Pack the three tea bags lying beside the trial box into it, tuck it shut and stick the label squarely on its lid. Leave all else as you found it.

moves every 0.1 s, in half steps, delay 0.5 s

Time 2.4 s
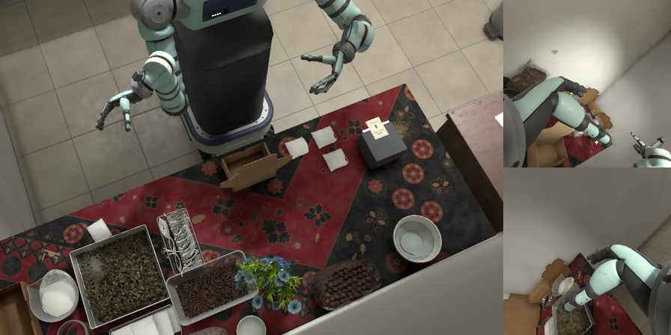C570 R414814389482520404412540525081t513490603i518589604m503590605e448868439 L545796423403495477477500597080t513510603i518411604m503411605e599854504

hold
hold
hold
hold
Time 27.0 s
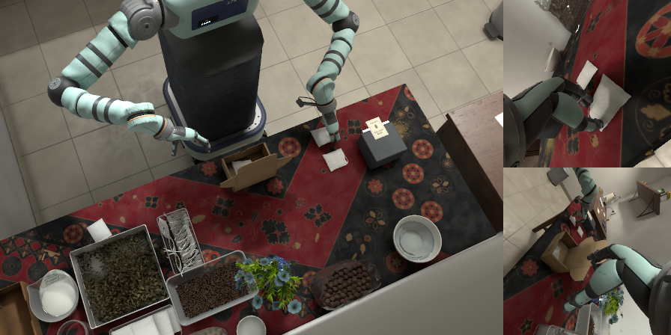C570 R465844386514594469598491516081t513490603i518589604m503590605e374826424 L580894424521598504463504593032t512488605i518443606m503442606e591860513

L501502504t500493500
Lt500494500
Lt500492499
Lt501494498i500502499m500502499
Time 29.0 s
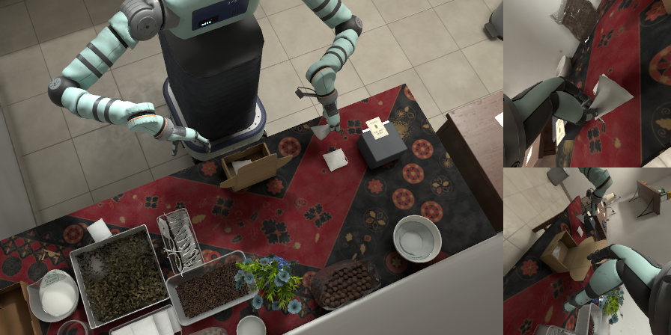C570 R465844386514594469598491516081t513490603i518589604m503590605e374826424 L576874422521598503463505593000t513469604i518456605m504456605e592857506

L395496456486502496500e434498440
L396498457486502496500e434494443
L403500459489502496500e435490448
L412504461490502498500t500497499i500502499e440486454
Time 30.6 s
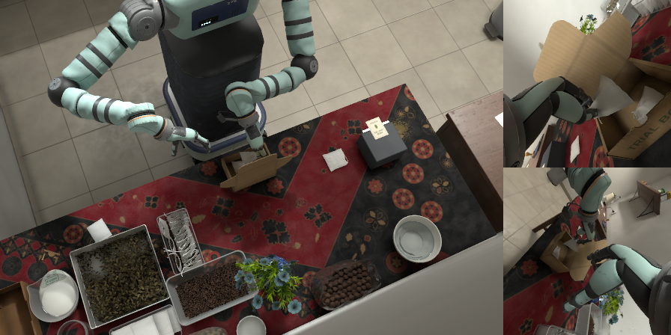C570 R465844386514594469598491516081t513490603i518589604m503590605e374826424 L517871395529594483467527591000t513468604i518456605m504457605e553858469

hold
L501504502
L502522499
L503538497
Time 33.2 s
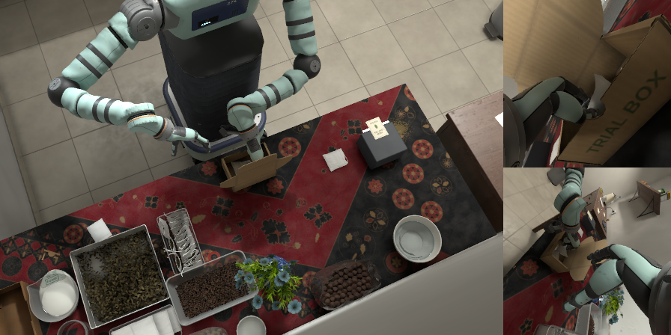C570 R465844386514594469598491516081t513490603i518589604m503590605e374826424 L519890392530594483467527590000t512468604i518456605m504458605e556859470

L502486506m500485499
L504476507m500489499
L502456512
L501434517e500496497
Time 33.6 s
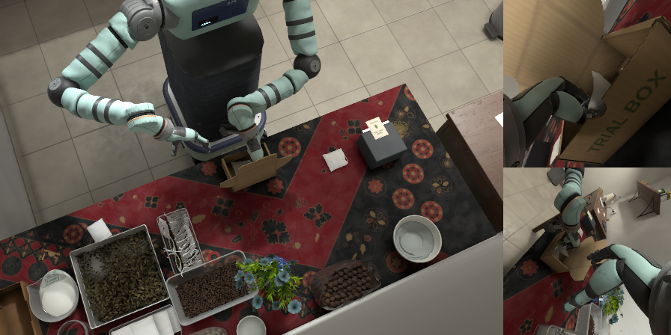C570 R465844386514594469598491516081t513490603i518589604m503590605e374826424 L519890393530594482467527590006t513471605i518452606m504452606e556859470

L509418524e504496499
L527416532e511502507
L565450542e543510529
L601488548e581508552
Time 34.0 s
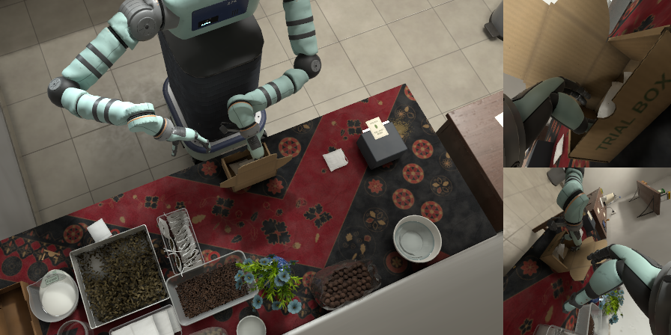C570 R465844386514594469598491516081t513490603i518589604m503590605e374826424 L519886394530594482467527590047t512491604i518430605m503432606e556859470

L617510543504498502500e596496561
L622518533507498502500e593482560
L622524515511496504500e584470553
L621526498515494506500e569462539
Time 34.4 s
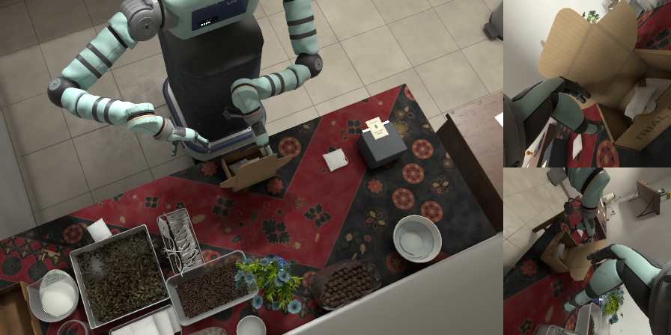C570 R465844386514594469598491516081t513490603i518589604m503590605e374826424 L523870399529594482467527591050t513492604i518430605m503429605e557859471

L620528488516494507500e557460528
L619530483516496507500
L615534484516496507500
L603536489514496507500
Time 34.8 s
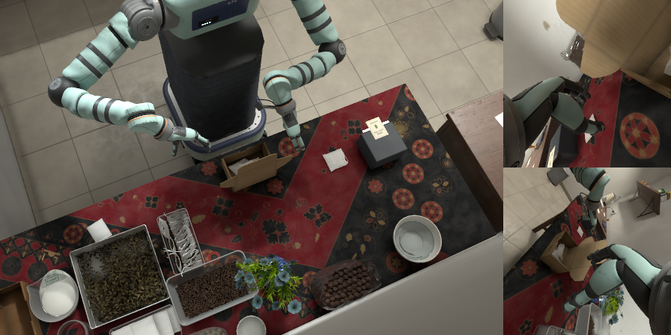C570 R465844386514594469598491516081t513490603i518589604m503590605e374826424 L549873407528595486466524591050t513492604i518430605m503429605e577859484

L566540497
L529540504
L510524505500498500500
hold
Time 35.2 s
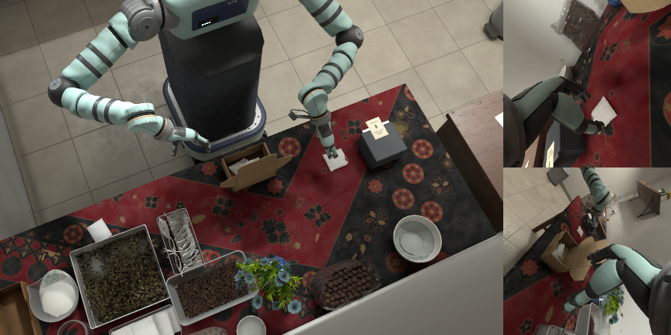C570 R465844386514594469598491516081t513490603i518589604m503590605e374826424 L576880404523597500462509592050t513492604i518430605m503429605e590850491

hold
hold
hold
hold
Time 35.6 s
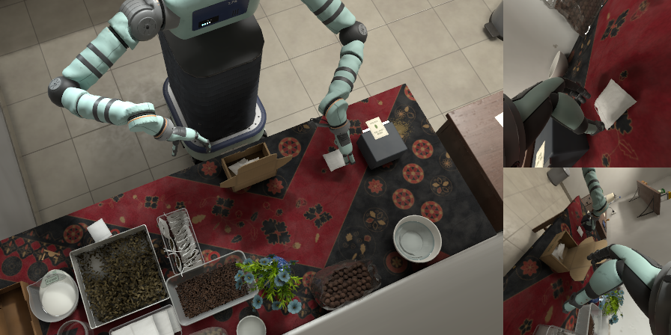C570 R465844386514594469598491516081t513490603i518589604m503590605e374826424 L588889403520598505460504592050t513492604i518430605m503429605e593849494

hold
L498498501
hold
L498496501
hold
L500498503t500496500i500503500m500503500
L500508503t500494500i500505500m500505500
L500518503i500505500m500505500
L500520503t500495500i500505500m500505500
L498514501t500496500i500505500m500505500
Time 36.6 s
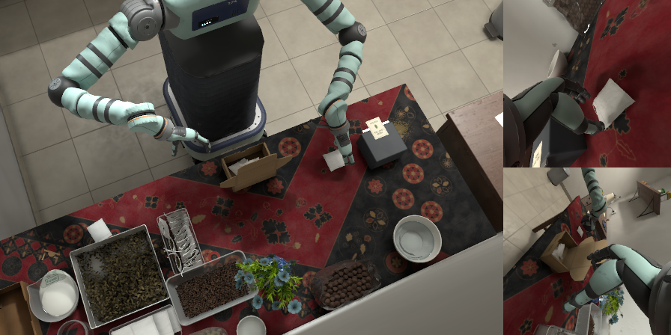C570 R465844386514594469598491516081t513490603i518589604m503590605e374826424 L588890403520598505460504591050t513492604i518430605m503429605e593849494

L501506502t500496500i500505500m500505500
L501502502i500505500m500505500
Lt500496500i500505500m500505500
Li500505500m500505500
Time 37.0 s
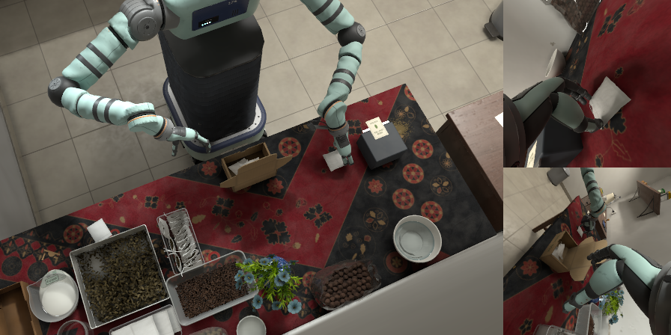C570 R465844386514594469598491516081t513490603i518589604m503590605e374826424 L588893403520598505460504591040t513487604i518434605m503434605e592850494

Lt501496500i500505500m500506500
L503500503t501495500i500505500m500506500
Lt501494500i500506500m500506500
Lt501495500i500506500m500506500
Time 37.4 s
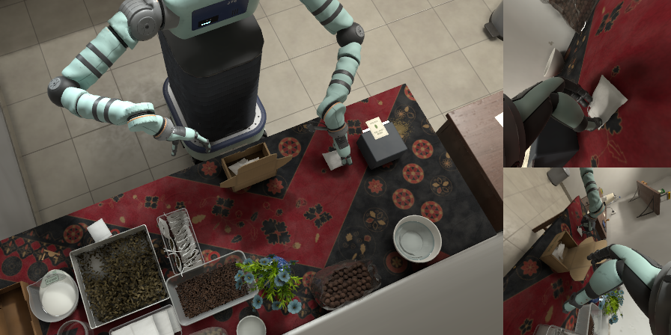C570 R465844386514594469598491516081t513490603i518589604m503590605e374826424 L588894403520598505460504591031t512484604i518440605m503440605e591851494

Lt500495500i500507500
L500500503t500495500i500506499
Lt500495500
Lt500495500
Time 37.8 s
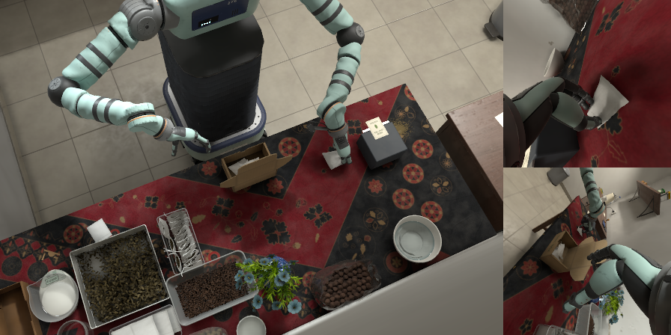C570 R465844386514594469598491516081t513490603i518589604m503590605e374826424 L588894403520598505460504591023t512482605i518445606m503447606e591851494

Lt500494500
Lt500498500m500501500
Lt501494498i500505499m500504499
Lt501489496i499508497m500505498
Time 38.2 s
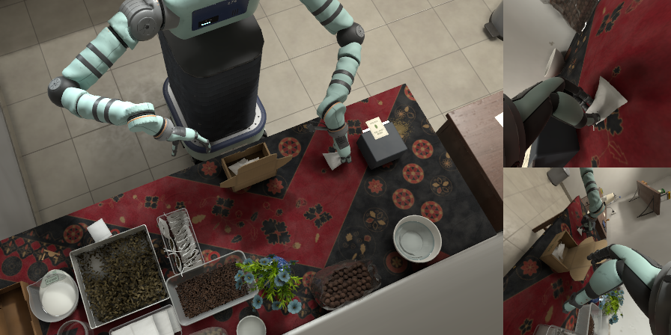C570 R465844386514594469598491516081t513490603i518589604m503590605e374826424 L588894403520598505460504591012t513476605i518450606m503452606e591851494

L501498502t501489496i499508497m500505498
L501490502t501494498i500504498m500502499
L500480503t501496499i500503499
L495462504t501499500i500501500m500501500
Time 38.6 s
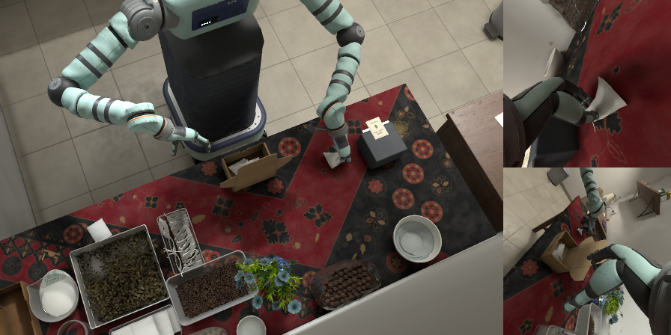C570 R465844386514594469598491516081t513490603i518589604m503590605e374826424 L588894403520598505460504591007t512473605i518452605m503453606e591851494

L493444504t500501500e509478492
L485422504e512470487
L477410507499502498500t500499500
L451418513493502495500t500499500
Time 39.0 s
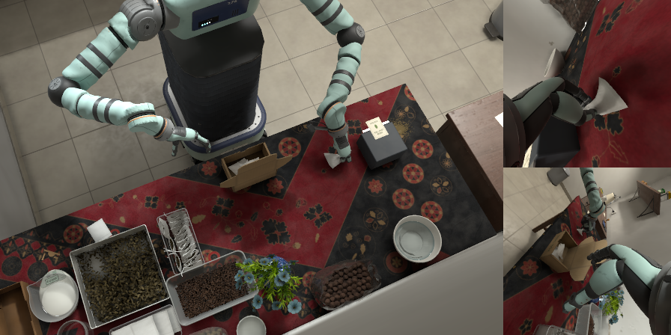C570 R465844386514594469598491516081t513490603i518589604m503590605e374826424 L588893403520598505460504591000t513468603i518455604m503456605e592851494

L424436522486504493500
L404462526482506491500
L391486526479506491500
L386496517481504493500t500499500i500501500
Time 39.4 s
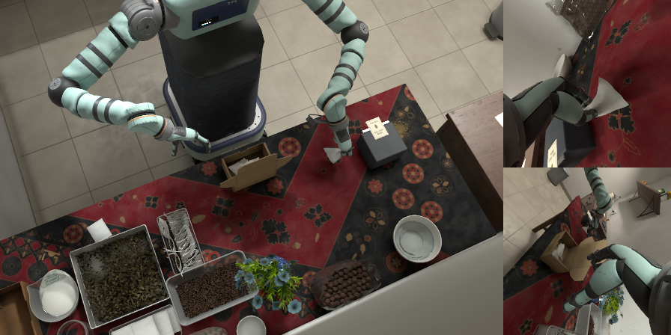C570 R465844386514594469598491516081t513490603i518589604m503590605e374826424 L585879403521598504460504592000t513469603i518456604m503457605e594846493

L389498505486504496500t500498500e440538459
L391498485492502496500i500502500e428526443
L392498468m500501500e416518435
L393498460t500498499e412508436
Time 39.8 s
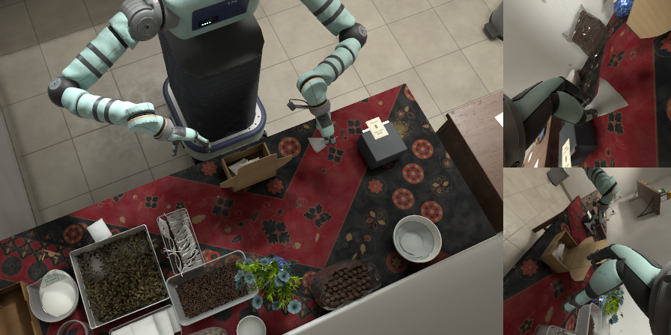C570 R465844386514594469598491516081t513490603i518589604m503590605e374826424 L568868408526596492464517592000t513468603i518456604m503457605e592847491

L396500460i500503499e413498440
L404502461t500497499m501502499e421492446
L415506464e431486456
L436508473498502501500
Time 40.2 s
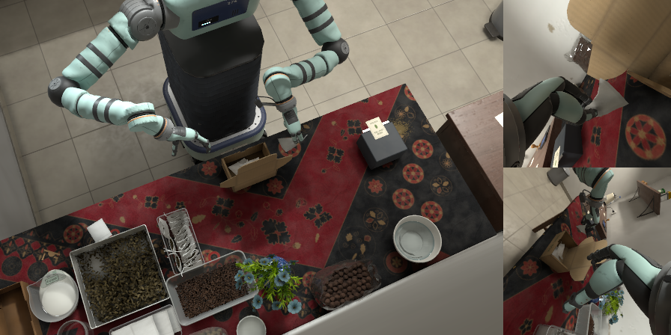C570 R465844386514594469598491516081t513490603i518589604m503590605e374826424 L546868407529594483467527590000t513468604i518455605m503456605e579856483

L459508482
L481506493
Lt500498500i499502499
hold
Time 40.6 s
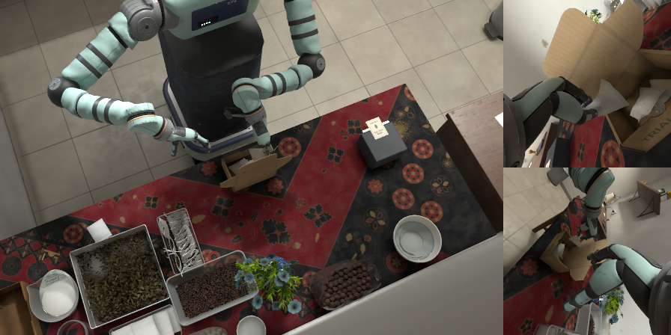C570 R465844386514594469598491516081t513490603i518589604m503590605e374826424 L520869397530594483466527590000t513468604i518456605m504457605e559856469

hold
hold
hold
hold
